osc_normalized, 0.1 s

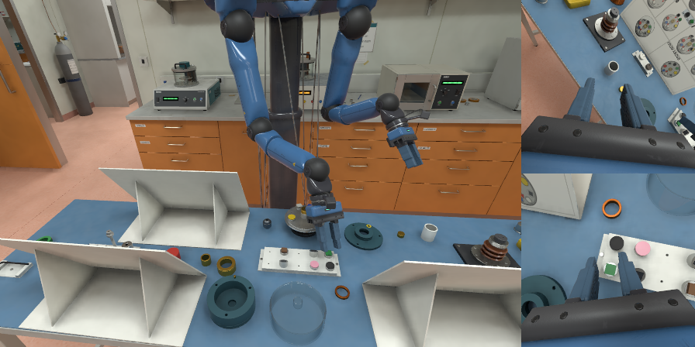R 618 -25 60, 56 7 -83, 13 -99 0, 31. L 448 314 204, 69 19 -70, 48 -84 24, 40. Base. Camera 1147 -290 647, -85 11 -51, 15 99 -3

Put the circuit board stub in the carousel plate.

[-0.001, -0.001, -0.038, 0.000, 0.000, 0.000, 0.33, 0.000, 0.000, 0.000, 0.000, 0.000, 0.000, 0.15, 0.000, 0.000, 0.000]
